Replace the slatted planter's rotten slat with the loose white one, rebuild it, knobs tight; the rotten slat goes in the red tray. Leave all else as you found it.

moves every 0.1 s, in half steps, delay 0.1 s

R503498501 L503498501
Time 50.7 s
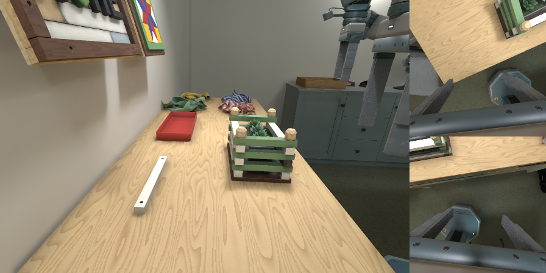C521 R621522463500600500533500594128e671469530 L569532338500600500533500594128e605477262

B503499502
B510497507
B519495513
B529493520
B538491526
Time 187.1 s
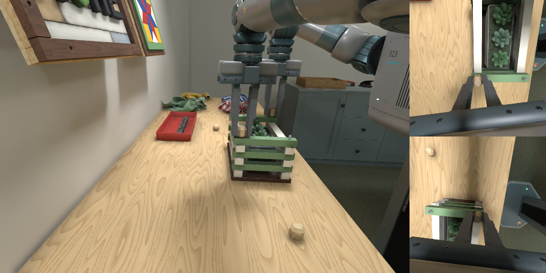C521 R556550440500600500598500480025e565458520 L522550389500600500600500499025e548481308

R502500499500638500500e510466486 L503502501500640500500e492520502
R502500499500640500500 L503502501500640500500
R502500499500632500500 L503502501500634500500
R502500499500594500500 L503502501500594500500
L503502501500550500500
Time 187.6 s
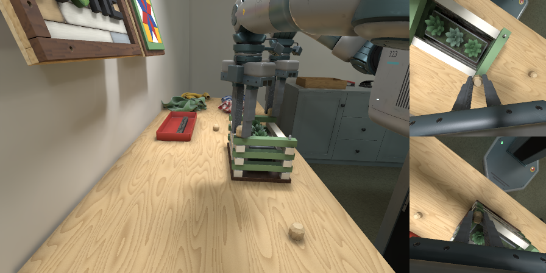C521 R556550440500600500533500406025e567451518 L522550389500600500551500414025e547485307

hold
hold
hold
hold
R502500499500492500511 L503502501500492500511
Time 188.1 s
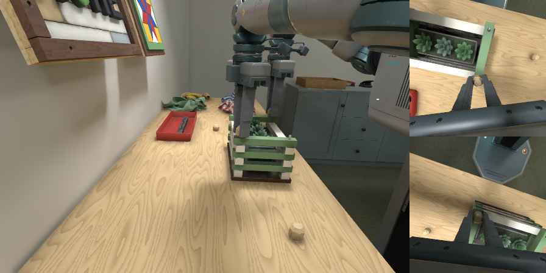C521 R556550440500600500512500401025e567450517 L522550389500600500531500405025e547486308

R502500499500478500500e498504501 L503502501500478500500e499494503
R502498499500438500500 L503500501500440500500
R502496499500398500500 L502496499500400500500
R502498499498372501500e488536514 L502496499500372500500e501486502
R502500499498362501500 L502498499500360500500
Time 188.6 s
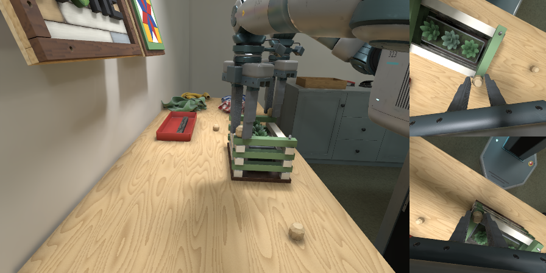C521 R556550440500600500542500409036e567452518 L522551389500600500558500418036e547485308

R503498501500358500500 L502498499500358500500
R502498499500356500500e487538512 L503498501500358500500e503482503
R502498499500356500500 L502496499500358500500
R502498499500358500500e490532507 L502498499500356500500
R502498499500358500500 L502498499500356500500
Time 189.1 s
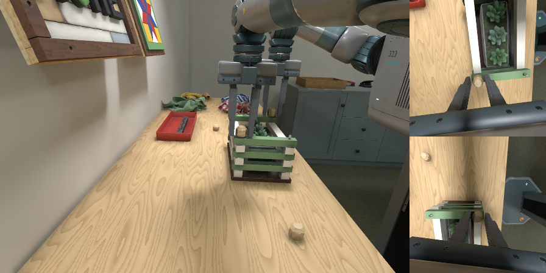C521 R556550440500600500600500492036e564459521 L522551389500600500600500510036e548481308

R502498499500358500500e490532509 L502498499500356500500e501482504
R502500499500356500500 L503498501500358500500
R503498501500356500500e492530507 L503498501500358500500e504478505
R503498501500356500500 L502498499500358500500
R502498499500358500500e492530507 L502496499500356500500
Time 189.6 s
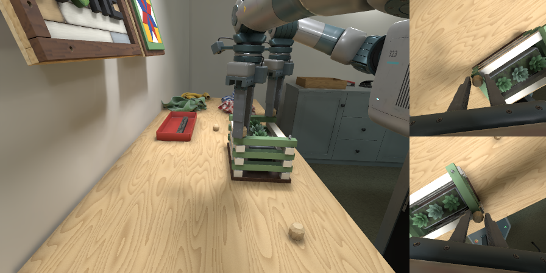C521 R556550440500600500555500583036e562466522 L522551389500600500539500592036e548477308

R502498499500358500500 L502498499502356499500
R502498499500358500500e492528502 L502496499502356499500e504476505
R502500499500358500500 L504498499500358500500
R502498499500364500500e494522500 L502498499500366500500
R502498499500404500500 L502498499500404500500
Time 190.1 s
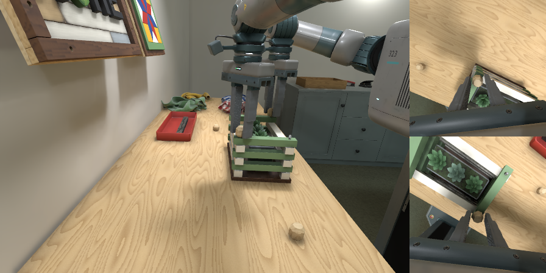C521 R556550440500600500453500588036e561472524 L522550389500600500438500578036e549471309

R502498499501450502500
R502498499
hold
hold
hold
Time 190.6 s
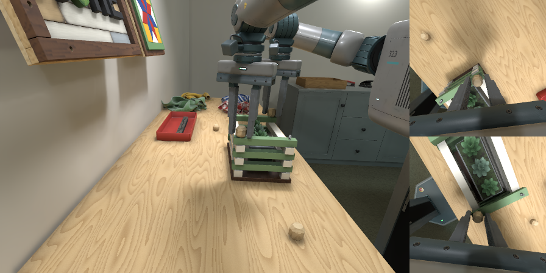C521 R556550440500600500421500561036e560474524 L522550389500600500411500546036e550470309

R502500499500508500464 L503498501500508500464
R502500499500522500500 L502498499500522500500
R502498499500560500500 L502498499500560500500
R502498499500598500500e504486499 L502498499500598500500e495518497
R502498499500624500500 L502498499500624500500
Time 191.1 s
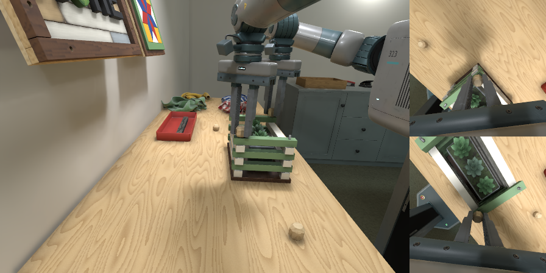C521 R556550440500600500436500577025e560474523 L522550389500600500423500564025e550471309

R502498499500634500500e506476498 L503498501500634500500
R502498499498638501500 L503498501500638500500
R502498499498640501500e507472496 L503498501500640500500e495524497
R502498499500640500500 L503498501500640500500
R502498499500640500500e507474496 L503498501500640500500
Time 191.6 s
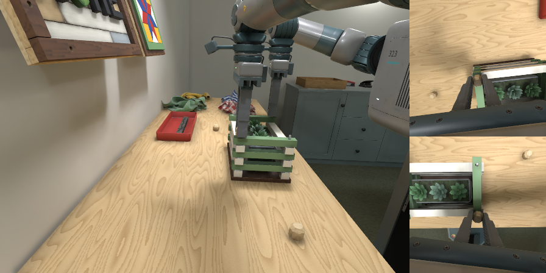C521 R556550440500600500531500595025e562468523 L522550389500600500513500599025e549475308

R502498499500640500500 L503498501502640499500e496522499
R502498499500640500500 L503498501502640499500
R502498499500638500500e508470491 L503498501500638500500
R502498499500638500500 L503498501500638500500
R502498499500638500500 L503498501502640499500e495520504
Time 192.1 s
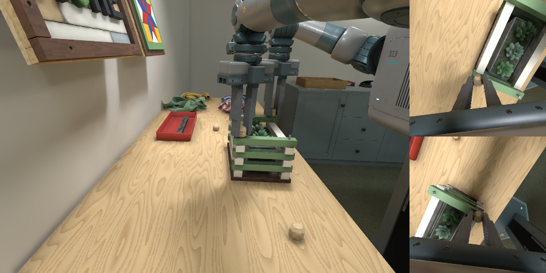C521 R556550440500600500598500522025e564462522 L522550389500600500592500539025e548480308

R502498499500640500500 L503498501500640500500
R502498499500640500500e509468487 L503498501500640500500
R502498499500640500500 L503498501500640500500
R502498499500640500500e510466484 L503498501500640500500
R502498499500638500500 L503498501500638500500
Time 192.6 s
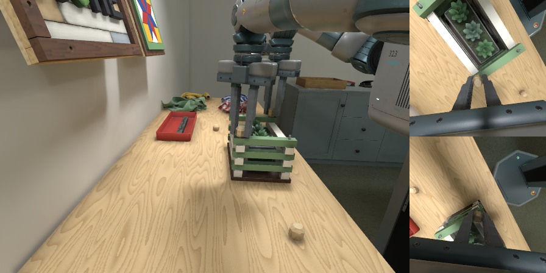C521 R556550440500600500568500426025e566455519 L522550389500600500580500440025e547484308

R502498499500638500500e511462480 L503498501500638500500e499514504
R502498499500640500500 L503498501500640500500
R502498499500640500500 L502498499500640500500
R502498499500640500500e513462473 L502498499500640500500e497514503
R502498499502638499500 L502498499500638500500
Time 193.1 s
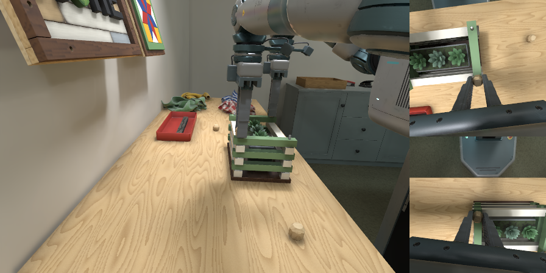C521 R556550440500600500471500404025e569447516 L522550389500600500489500401025e547487308

R502498499502632499500 L502498499500632500500
R502498499500594500500 L502498499500594500500
hold
hold
hold
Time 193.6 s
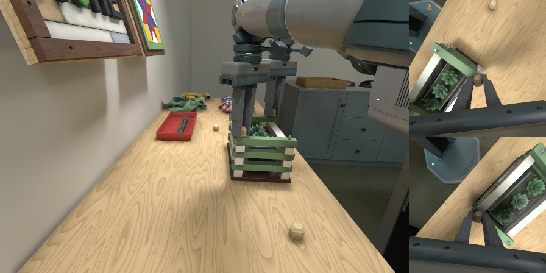C521 R556550440500600500415500447025e572440512 L522550389500600500426500433025e546490308

hold
R502498499500492500511 L502498499500492500511
R502498499500478500500 L502498499500478500500
R502500499500440500500e490520509 L502498499500440500500e501490502
R503500501500402500500 L503498501500402500500
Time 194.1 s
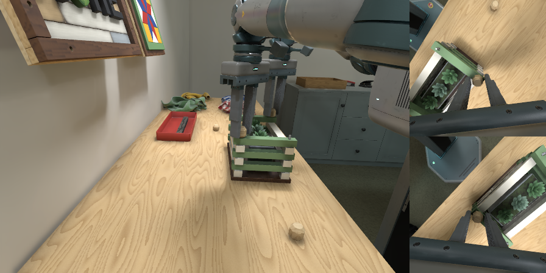C521 R556550440500600500419500441036e571440512 L522550389500600500431500427036e546490308

R503500501500374500500 L503498501500374500500
R503498501500364500500e482546522 L503498501500364500500e501488502
R502498499500360500500 L504500499500360500500
R502498499500360500500 L504498499500358500500
R502498499500358500500e484542517 L502498499500358500500e501486504
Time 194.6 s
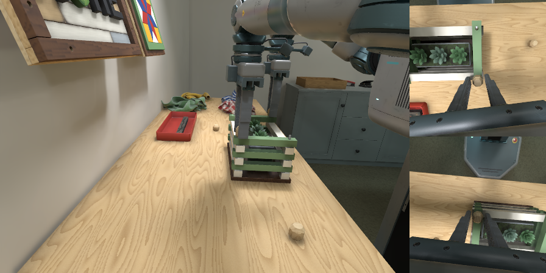C521 R556550440500600500500500400036e568448516 L522551389500600500518500402036e547487307

R502500499500358500500 L503498501500360500500
R502500499500360500500e487536512 L502498499500360500500
R502498499500360500500 L503498501500360500500
R502498499500360500500e489536512 L502498499500358500500e499482503
R503498501500360500500 L502498499500358500500
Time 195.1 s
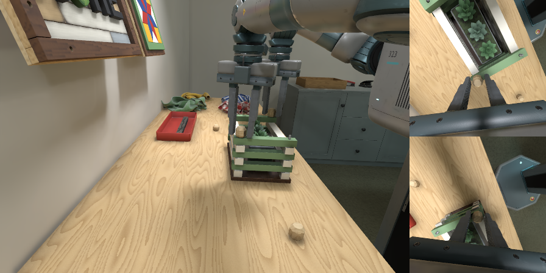C521 R556550440500600500587500451036e565456519 L522551389500600500595500467036e547484307

R503500501500360500500e489534512 L502498499500360500500
R502498499498358501500 L503498501500360500500
R502498499500358500500e490532509 L503498501500360500500e501482504
R502498499500360500500 L502498499500358500500
R502500499500360500500e491530505 L502498499500358500500e503480503
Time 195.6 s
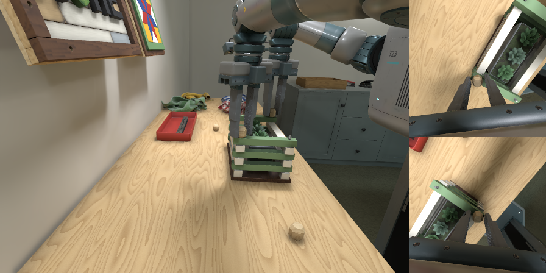C521 R556550440500600500586500552036e563463522 L522551389500600500575500566036e548480308

R502500499500360500500 L502498499502360499500
R502498499500358500500 L502498499502360499500e504478505
R502498499500358500500 L502498499500360500500
R502498499500360500500e492526502 L502498499500360500500
R502500499500368500500 L502498499500366500500
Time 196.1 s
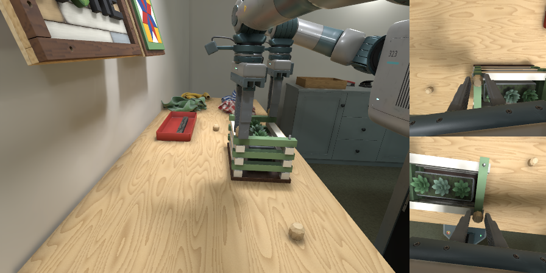C521 R556550440500600500497500600036e562470523 L522551389500600500479500598036e549475308

R503498501501406502500 L502498499500406500500
R502498499 L502498499500450500500
hold
R502500499500496500500
hold
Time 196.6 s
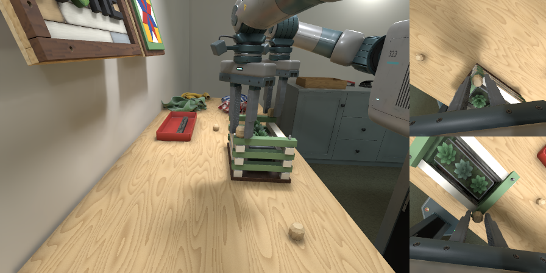C521 R556550440500600500448500585036e561473524 L522551389500600500433500574036e549472309

hold
hold
R503498501500508500464 L502498499500508500464
R503498501500522500500 L502498499500522500500
R502498499500560500500e503486497 L502498499500560500500e497508499
R502498499500598500500 L502498499500598500500
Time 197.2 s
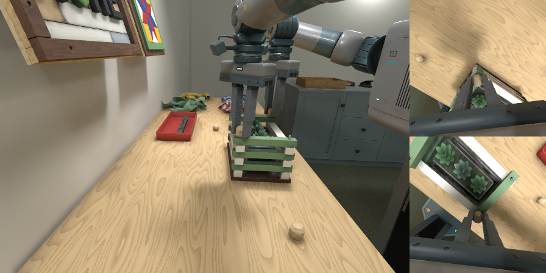C521 R556550440500600500452500588025e561473524 L522551389500600500437500577025e549472309

R502498499500626500500 L502498499500624500500
R502498499500636500500e506474494 L502498499502634499500e495524497
R502498499500638500500 L503498501502638499500
R502498499500638500500 L503498501502638499500
R502498499500640500500e506474494 L503498501502638499500e495524497
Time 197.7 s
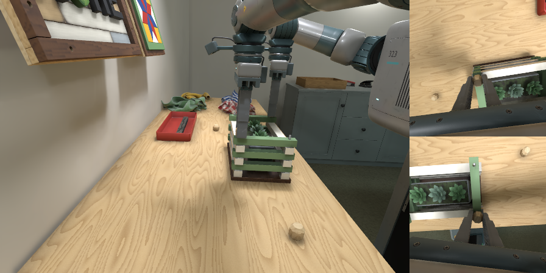C521 R556550440500600500535500594025e562468523 L522551389500600500517500599025e549476308

R502498499500640500500 L503498501502638499500
R502498499500640500500e507468489 L503498501502638499500
R502498499500638500500 L503498501500640500500
R502498499500638500500e507470489 L503498501500640500500e496520501
R502498499500640500500 L503498501500638500500
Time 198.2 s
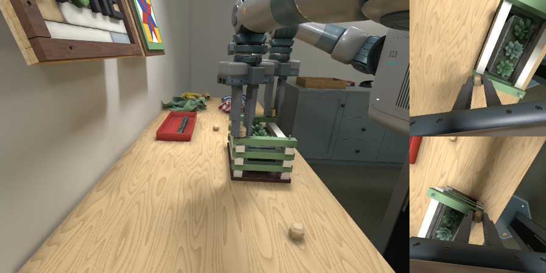C521 R556550440500600500599500517025e564461521 L522551389500600500593500536025e548481308

R502498499500640500500e509468489 L503498501500638500500
R502498499500640500500 L503498501500638500500
R502498499500640500500e510466486 L503498501500640500500e494516502
R502498499500640500500 L503498501500638500500
R502498499500638500500 L503498501500638500500
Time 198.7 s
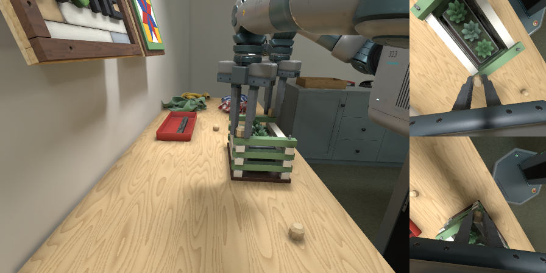C521 R556550440500600500564500423025e566454519 L522551389500600500578500438025e547485307

R502498499500638500500e511464482 L503498501500638500500e497514503
R502498499500638500500 L504498501500640500500
R502498499501640502500 L504498499500640500500
R502498499501640502500e513460475 L502498499500638500500
R502498499500640500500 L502498499500638500500
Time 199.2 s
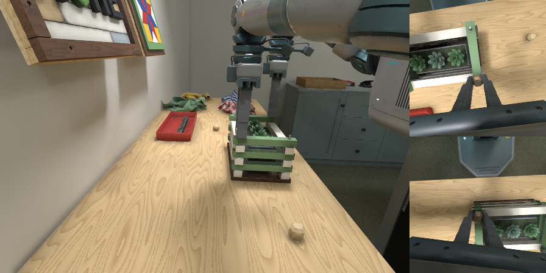C521 R556551440500600500466500406025e569446515 L522551389500600500486500401025e547488307

R502498499500638500500e515454468 L502498499500638500500e497510503
R502498499500632500500 L502498499500632500500
R502498499500594500500 L502498499500592500500
L502498499500548500500
hold
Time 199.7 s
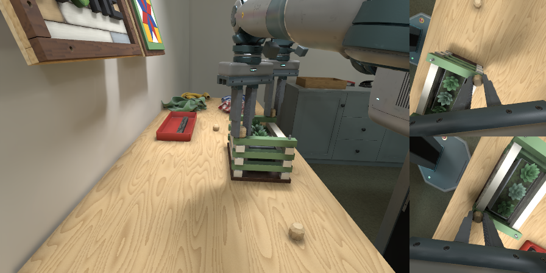C521 R556551440500600500403500475025e572437509 L522551389500600500411500455025e546490308

hold
hold
hold
R502498499500492500511 L502498499500492500511
R502498499500478500500 L502498499500478500500
R502498499500440500500 L502498499500440500500
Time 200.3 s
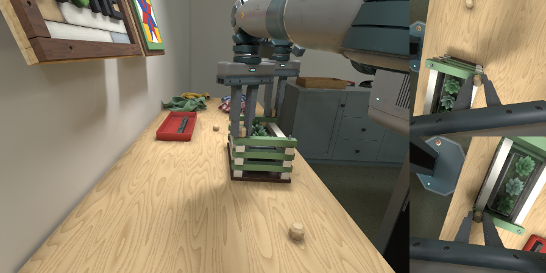C521 R556551440500600500402500481033e573436509 L522551389500600500408500460025e546490308

R503498501500402500500 L503498501500402500500e501490502
R503498501500376500500 L503498501500376500500
R503498501501366502500e482546524 L503498501498366501500
R502500499501362502500 L503496501500362500500
R502500499500360500500e483542520 L504496499500360500500e501486502
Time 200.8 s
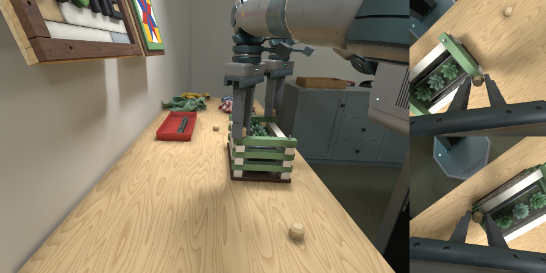C521 R556550440500600500437500423036e570443514 L522551389500600500454500411036e546489308

R502500499500360500500 L504498499500360500500
R500498500500360500500 L502498499500360500500
R502498499500362500500e485540519 L503498501500362500500e501486502
R502498499500362500500 L502498499500362500500
R502498499500362500500e488536514 L502498499500360500500
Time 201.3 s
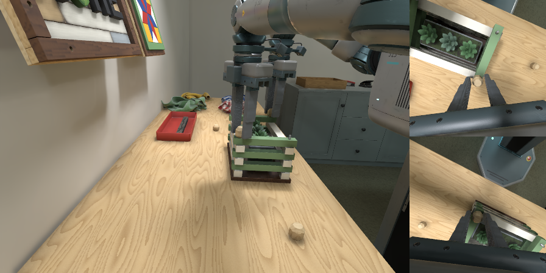C521 R556550440500600500535500406036e567452518 L522551389500600500554500416036e547486307

R503500501500360500500 L502498499500360500500
R503498501500360500500e490536514 L502498499500360500500e501484504
R502500499500360500500 L502498499500362500500
R502498499500362500500e490532509 L503498501500362500500
R502500499500362500500 L503500501499360498500e501486504
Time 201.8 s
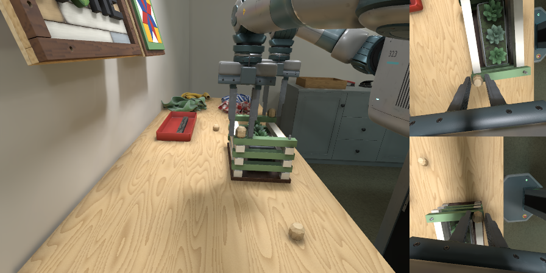C521 R556550440500600500599500483036e564460521 L522551389500600500600500504036e548482307

R502498499500362500500 L502498499499360498500
R502498499500360500500e492532509 L502496499500360500500e501480504
R502498499500360500500 L502498499500360500500
R502498499500360500500e491530505 L503498501500362500500e504480505
R503498501500360500500 L502498499500362500500
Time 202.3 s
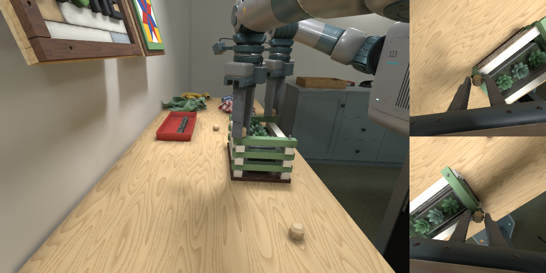C521 R556550440500600500564500577036e563466522 L522551389500600500546500589036e548478308

R502500499500360500500e492526502 L502498499500362500500
R503500501500362500500 L502498499500360500500
R502498499500362500500 L502498499500360500500e504474507
R502498499500362500500 L502498499500360500500
R502498499501368502500e494522500 L502498499500368500500
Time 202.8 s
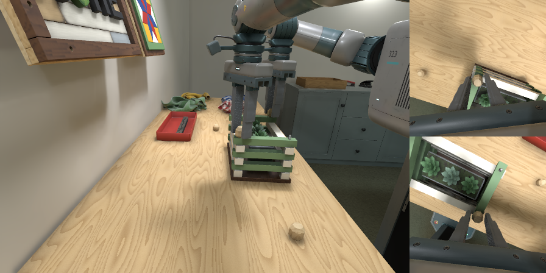C521 R556550440500600500466500594036e561472524 L522551389500600500447500585036e549473309

R503500501501406502500 L502498499500406500500
hold
R502498499500484500500
hold
hold
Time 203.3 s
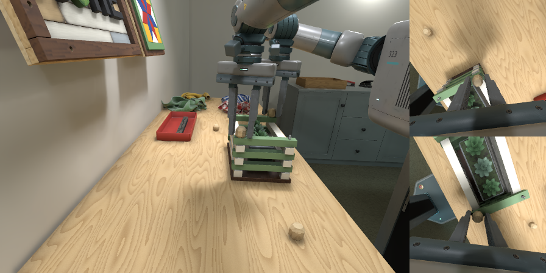C521 R556550440500600500418500557036e560475524 L522551389500600500407500538036e550470310

hold
R504500499500508500464 L502498499500508500464
R504500499500522500500 L502498499500522500500
R502498499500558500500 L502498499500558500500
R502498499500596500500e503484497 L502498499500596500500
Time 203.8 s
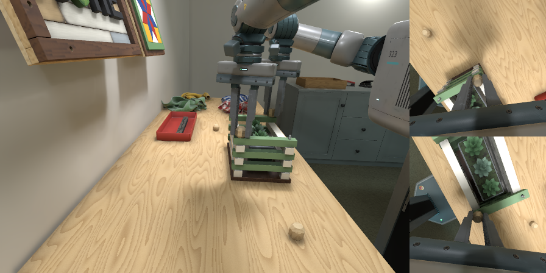C521 R556550440500600500420500560025e560475524 L522551389500600500409500542025e550470309

R502498499500622500500 L502498499500622500500
R502498499500632500500 L502498499500632500500e494522495
R502498499500634500500 L502498499500636500500
R502498499500636500500e505476494 L502498499500636500500
R502498499500636500500 L503498501502636499500
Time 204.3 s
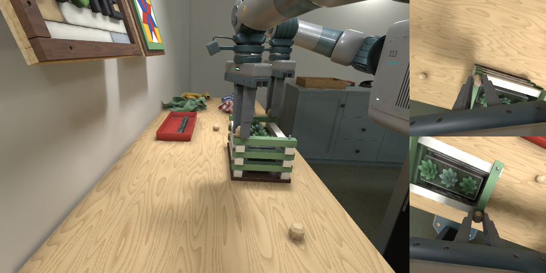C521 R556550440500600500492500600025e561471523 L522551389500600500471500596025e549474309

R502498499500636500500e506472494 L503498501502636499500e497522497
R502498499500636500500 L503498501502638499500
R502498499500636500500e506472492 L503498501502638499500
R502498499500636500500 L503498501500636500500
R502498499500636500500e507470489 L503498501500636500500
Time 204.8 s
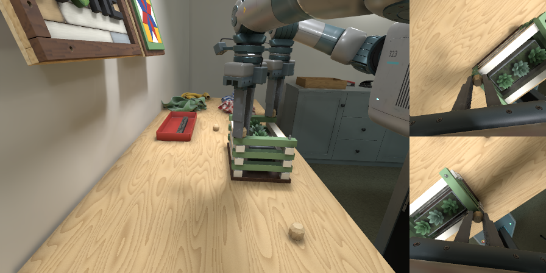C521 R556550440500600500580500559025e563465522 L522551389500600500567500574025e548479308

R502498499500636500500 L503498501500636500500e496518501
R502500499500634500500 L503498501500636500500
R502498499500634500500 L503498501500636500500
R502498499498636501500e507472489 L503498501500638500500e499518503
R502498499498636501500 L503498501500638500500
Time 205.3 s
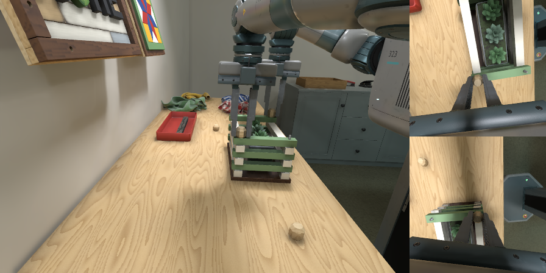C521 R556551440500600500593500463025e565458520 L522551389500600500598500482025e547483308

R502498499498636501500e510468486 L503498501500636500500
R502500499500636500500 L503498501500636500500
R502500499500636500500e510466484 L504498501500636500500e497514503
R502498499500636500500 L504498501500636500500
R502498499500636500500 L504498501500638500500
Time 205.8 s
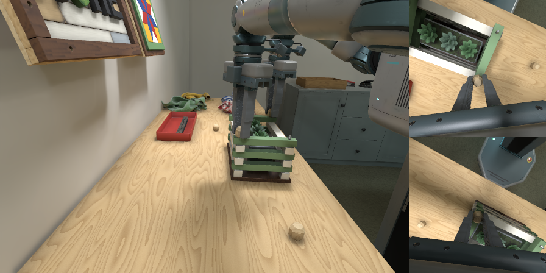C521 R556551440500600500517500402025e567451517 L522551389500600500536500407025e547486307

R502500499500636500500e512464479 L504498501500638500500e497514505
R502500499500628500500 L504498499500630500500
R502498499501592502500 L504498499500592500500
L504498499498550501500
hold
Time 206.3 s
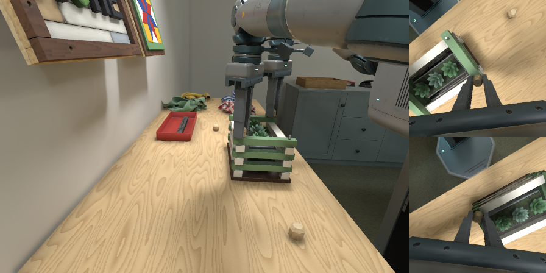C521 R556551440500600500432500427025e570443513 L522551389500600500446500416025e546489307

hold
hold
R502498499500504500500 L502498499500504500500
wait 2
R502498499500504500515 L504498499500504500515
hold
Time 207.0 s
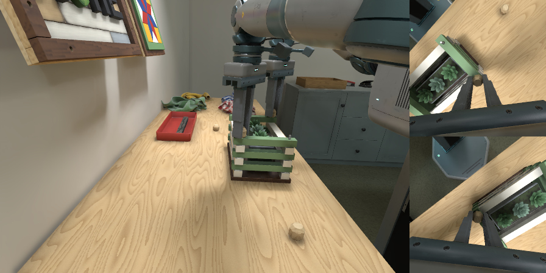C521 R556551440500600500427500432025e570442513 L522551389500600500441500420025e546489308

hold
hold
R502484499 L503482501
R502456499 L501454502
R491442511500478500500 L505440490500478500500
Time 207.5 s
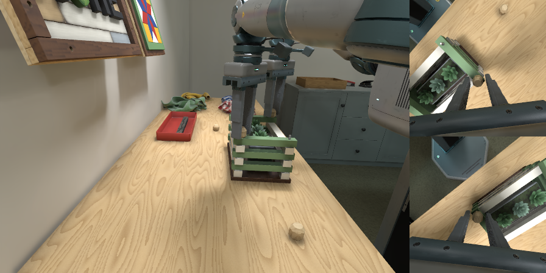C521 R556550440500600500426500433040e570442513 L523550389500600500439500421040e546489308

R476448530500440500500 L514448471500438500500e516464476
R452466555500414500500 L524466442500408500500e528470449
R431480576500410500500 L532480415500400500500e543478422
R418490588500422500500 L541488395500408500500
R416494593500434500500 L548492385500420500500
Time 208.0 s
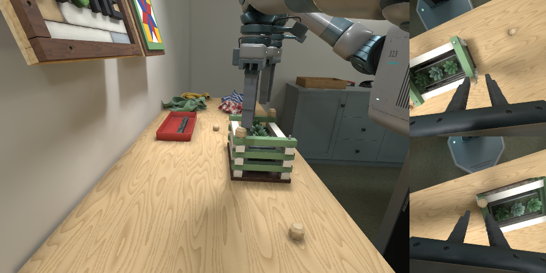C521 R549541447500600500459500409040e574446523 L526541381500600500479500402040e551482300

R416498595501438502500 L549498382499422498500
R414502596501432502500e510550547 L549504380499414498500
R414512596501420502500e506550538 L546516385499400498500
R416526593501408502500e499556532 L544530392499388498500
R422546587501398502500e491564526 L539548404499380498500
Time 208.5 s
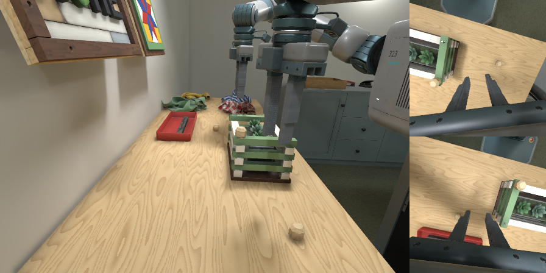C521 R530541467501600499510499400040e577458537 L535541356500600501543501410040e567483277

R430566578501390502500e486570521 L533566418499376498500
R442588564501388502500e481570514 L528586435497376499500
R458606547501390502500 L521602452497380499500
R472608532501402502500 L515602468500392500500
R484596517501420502500 L509592482500412500500e511538488
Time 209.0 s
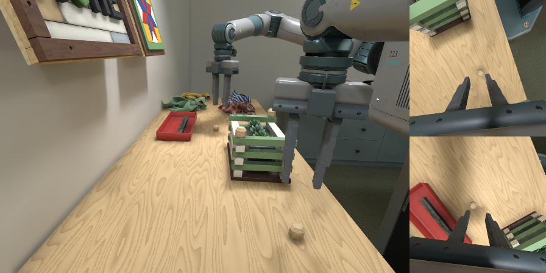C521 R515556483501600499578499437040e575472541 L542557339500600500598500478040e581490263

R494568508501446502500 L506564492500440500500
R501536502501470502500 L503534497500468500500
hold
hold
hold
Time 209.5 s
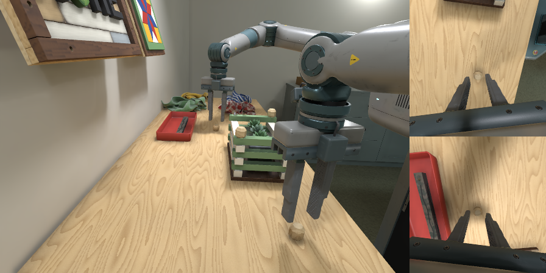C521 R513570485501600500596499472040e573481542 L543570336500600500598500521040e583496261

L503498501
R500504500 L503504501
R501526502 L503526501
R501550502 L503550501498498501500
R503558501 L500556500
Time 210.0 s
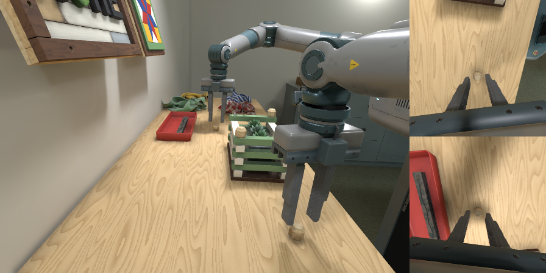C521 R513573485500600500596500472040e572481542 L543573336500600500598500521040e583497261

R502548499501500502500 L500548500
R502528499 L502528499
hold
hold
hold
